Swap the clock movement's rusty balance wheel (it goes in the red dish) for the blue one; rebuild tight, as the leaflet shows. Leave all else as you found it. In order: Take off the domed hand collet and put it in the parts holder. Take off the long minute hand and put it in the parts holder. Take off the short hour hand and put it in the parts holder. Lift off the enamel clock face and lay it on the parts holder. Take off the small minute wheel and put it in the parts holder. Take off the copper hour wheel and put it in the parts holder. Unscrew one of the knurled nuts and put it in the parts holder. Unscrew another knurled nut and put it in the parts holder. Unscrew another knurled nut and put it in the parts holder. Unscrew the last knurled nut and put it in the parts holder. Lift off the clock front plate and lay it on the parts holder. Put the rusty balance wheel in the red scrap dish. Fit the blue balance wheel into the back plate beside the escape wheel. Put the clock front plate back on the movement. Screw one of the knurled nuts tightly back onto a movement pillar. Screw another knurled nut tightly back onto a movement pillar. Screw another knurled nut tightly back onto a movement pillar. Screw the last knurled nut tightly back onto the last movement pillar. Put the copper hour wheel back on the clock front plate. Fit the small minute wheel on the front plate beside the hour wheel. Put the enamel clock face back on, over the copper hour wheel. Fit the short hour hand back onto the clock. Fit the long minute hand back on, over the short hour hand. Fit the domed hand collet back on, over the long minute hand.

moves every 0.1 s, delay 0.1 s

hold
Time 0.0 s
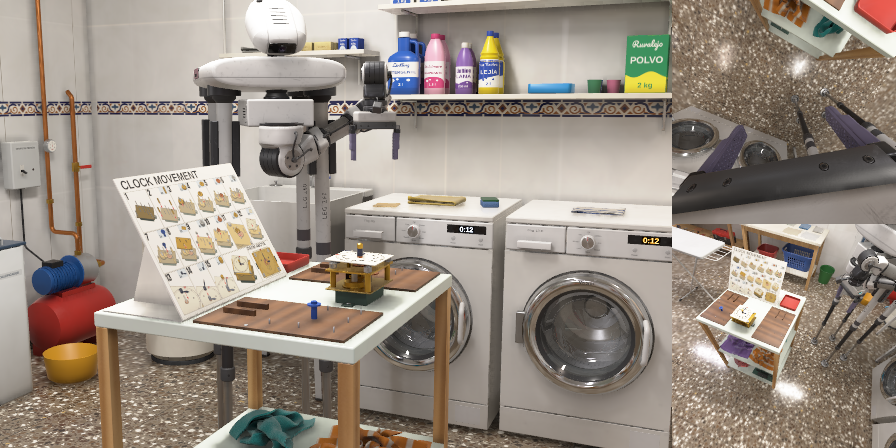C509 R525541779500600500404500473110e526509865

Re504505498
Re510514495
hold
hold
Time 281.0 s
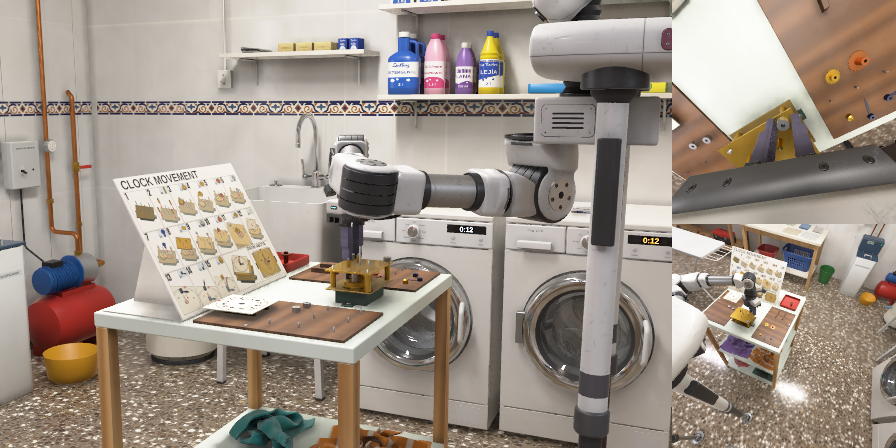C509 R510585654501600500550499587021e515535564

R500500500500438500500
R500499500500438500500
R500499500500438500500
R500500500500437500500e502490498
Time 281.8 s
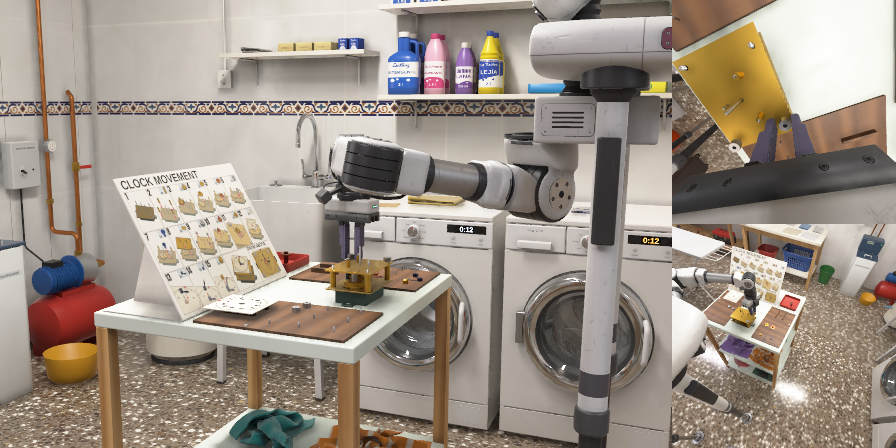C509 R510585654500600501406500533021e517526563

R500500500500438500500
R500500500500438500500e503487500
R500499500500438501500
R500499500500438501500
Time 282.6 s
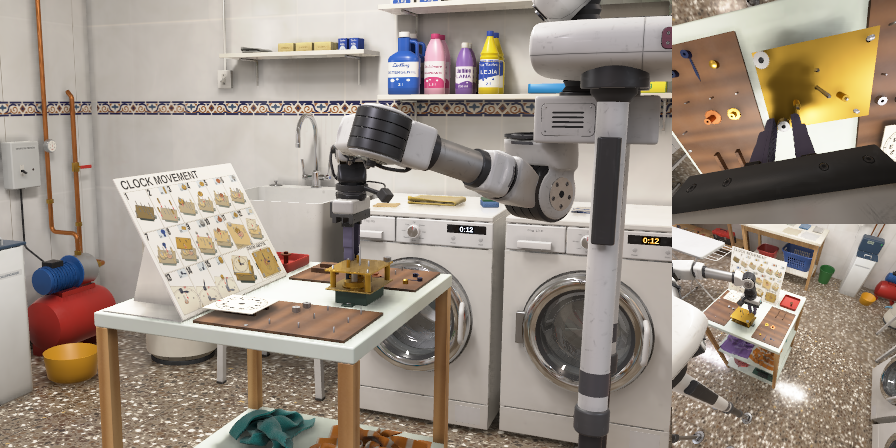C509 R510585654500600500485500401021e520513565

R500500500500437500500
R500500500500438500500e499504500
R500500500500438500500e499504499
R500500500500438500500
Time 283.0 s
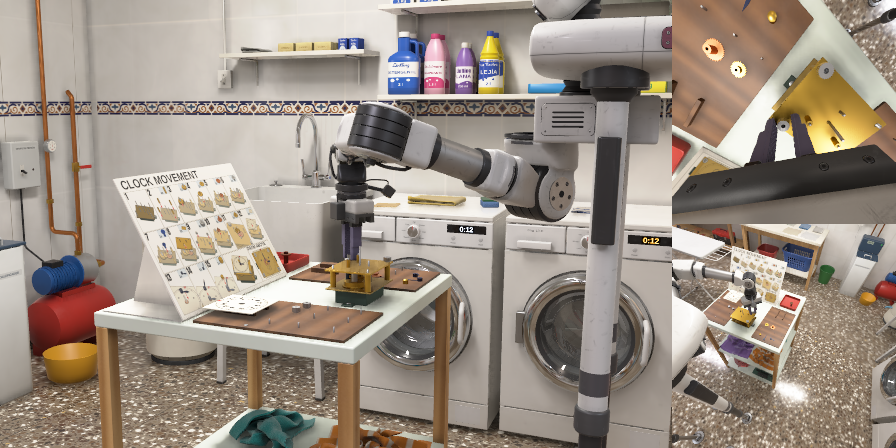C509 R510585654500600500567500426021e520515565

R500500500500442500479
R500500500500462501500
hold
R500500500500497500500
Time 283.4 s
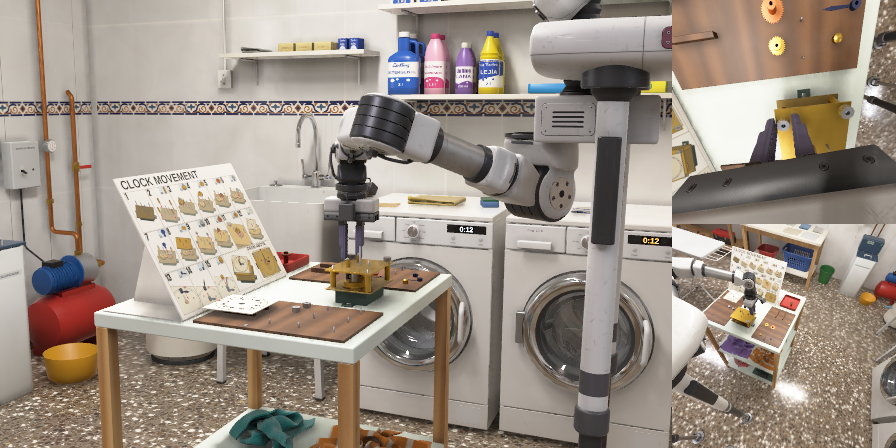C509 R510585654500600500596500472020e521510566

hold
hold
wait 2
R501500500500525499500e497510498
R501500500500549499500
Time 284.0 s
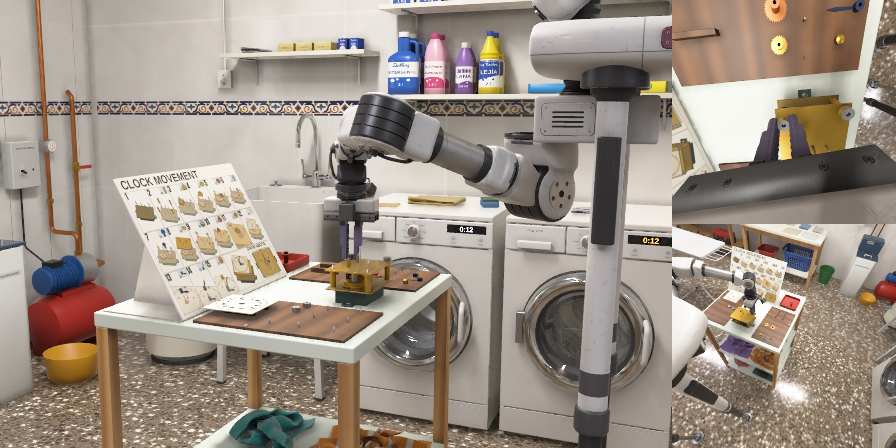C509 R510585654500600500596500471015e521511565

R501500500500562500500
R501500500500563500500e494521498
R501500500500563500500
R501500499500563500500
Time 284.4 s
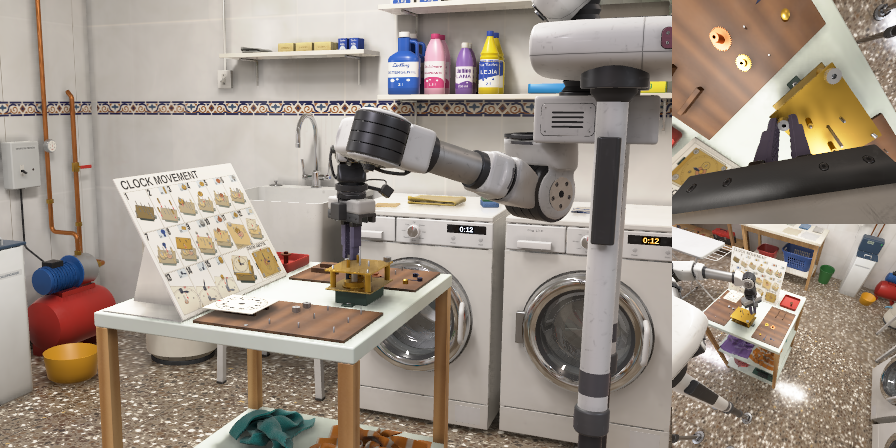C509 R510585654500600500541500409015e518519564

R501500499500563500500
R501500499500563500500
R501500499499563500500
R501501499499562500500e496518501
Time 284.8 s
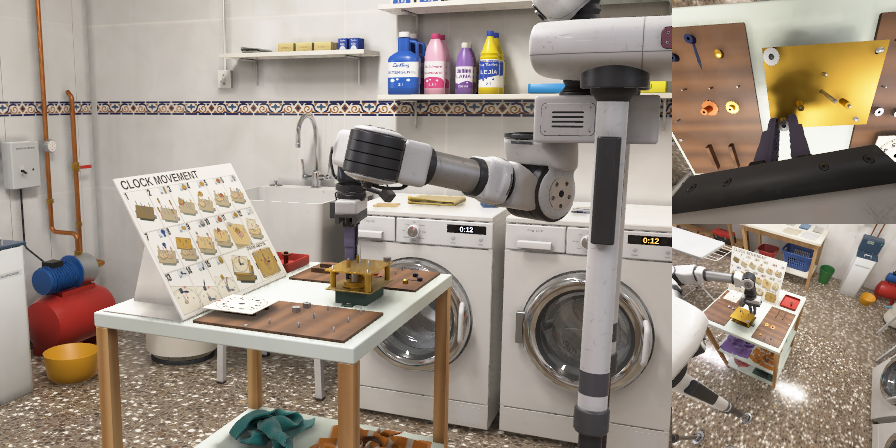C509 R510585654499600501446500416014e517524563

R501501499500562499500
R501501499500563499500
R501501499500563499500
R501501499499563500500
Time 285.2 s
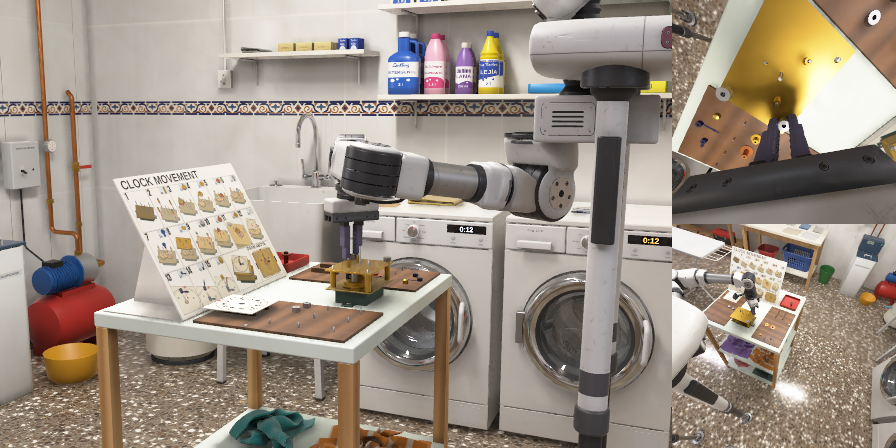C509 R510584654500600501403500477014e516531563

R501501499499563500500
R502501499500563499500
R502501499500563499500
R502501499500563499500e498514503
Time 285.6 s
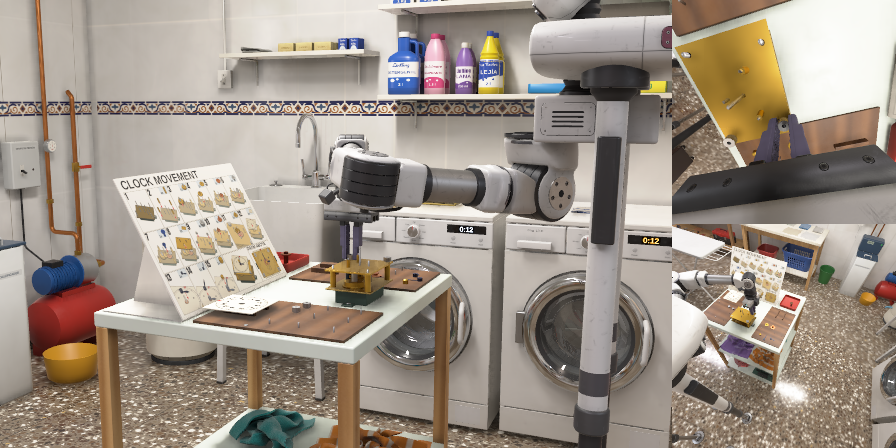C509 R510585654500600501427499569014e516534564

R502501499499563500500
R502501499499562500500
R502501499500563499500
R502501499500563499500
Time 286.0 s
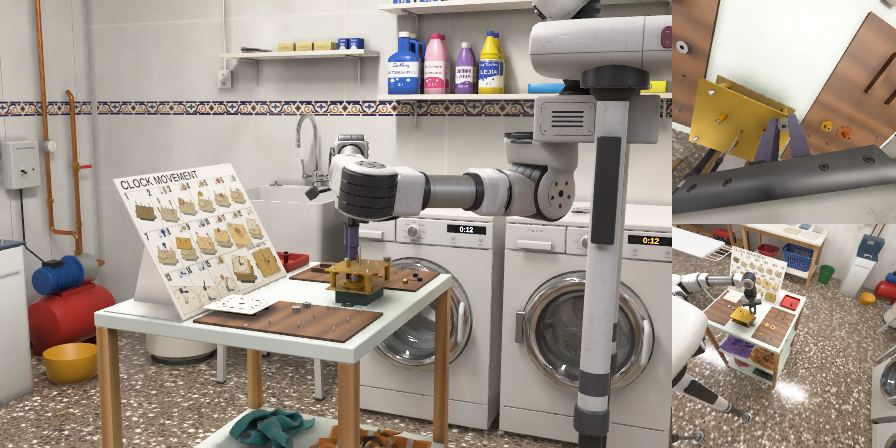C509 R510585654500600501495499600014e515538564

R502501499499563499500e500495500
R502501499499563500500e500492501
R502501499499563500500
R502501499500559499510
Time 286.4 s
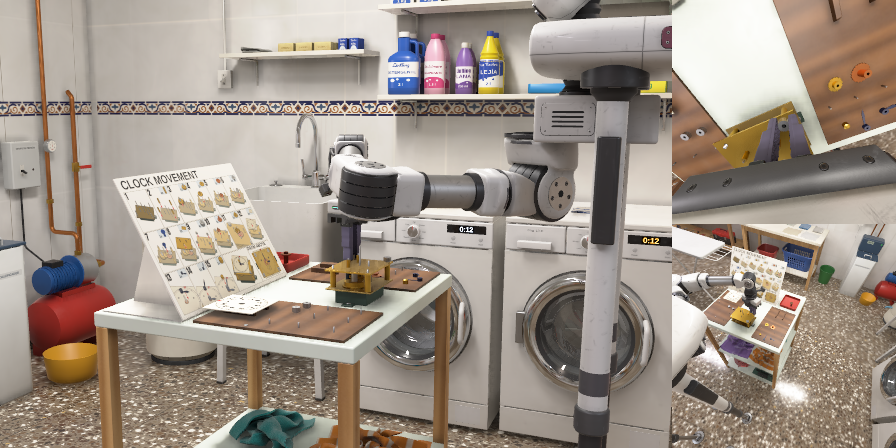C509 R510585654500600501574500567014e515537564

R502501499500539499507
R502501499499512499500
R502501499499479500500
R501500500500454500500
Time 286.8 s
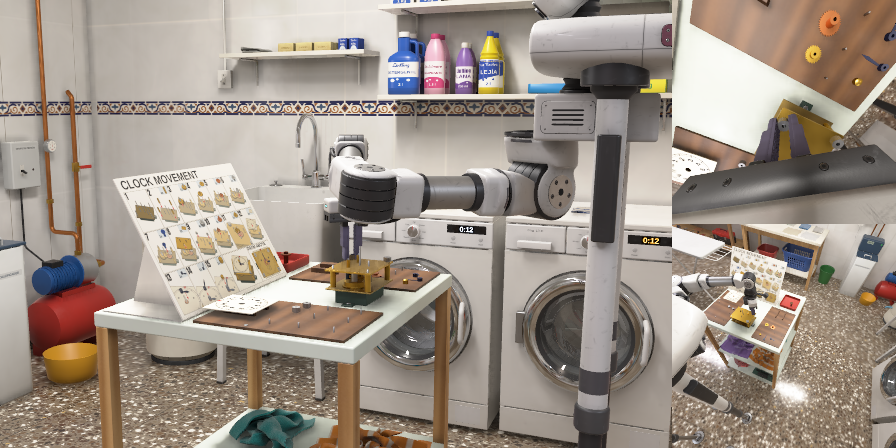C509 R510585654500600500595500532021e515538565

R499500500500441500500
R499500500500438500500
R500500500500438500500
R500499500500438500500
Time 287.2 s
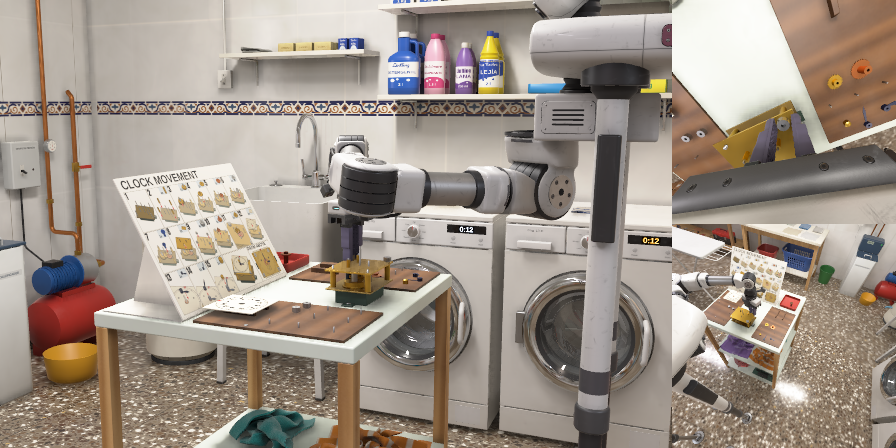C509 R510585654500600500541500591021e515534564

R500500500500438500500
R499500500500439500500
R500500500500439500500
R500500500500438500500
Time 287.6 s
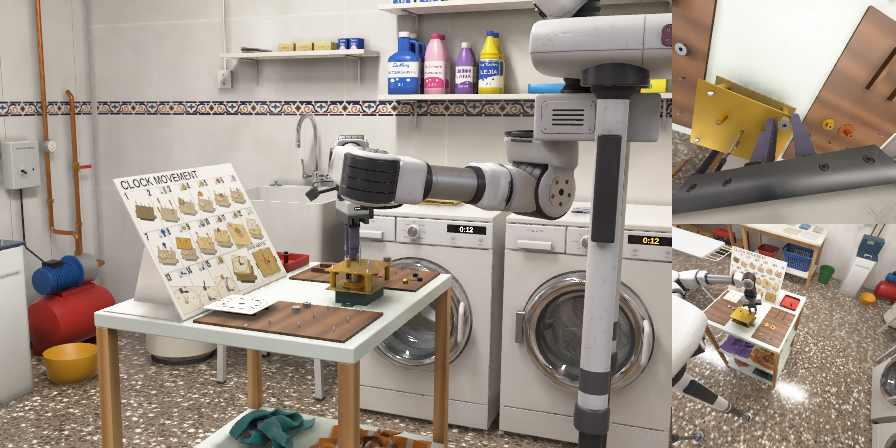C509 R510585654501600501457500590021e516530564

R500500500500438500500
R500500500500438500500
R499499500500439500500
R499500500500439501500
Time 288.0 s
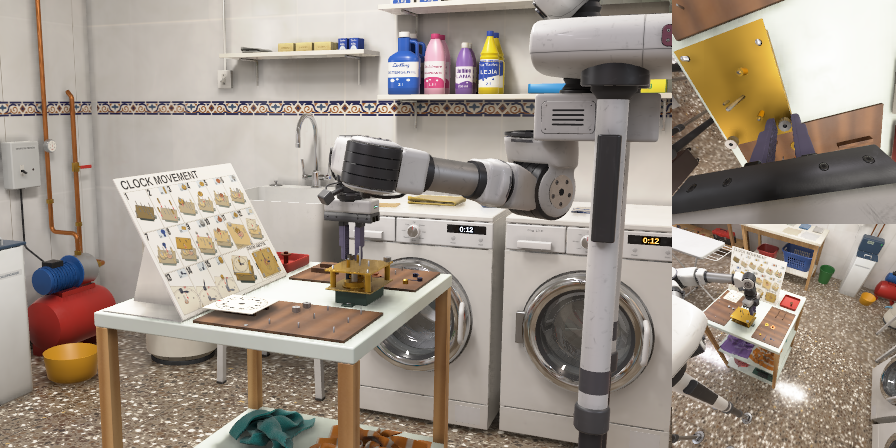C509 R510585654501600501403501525021e517525564

R500500500500438501500
R501500500500438500500
R500499500500438500500
R499499500500439500500
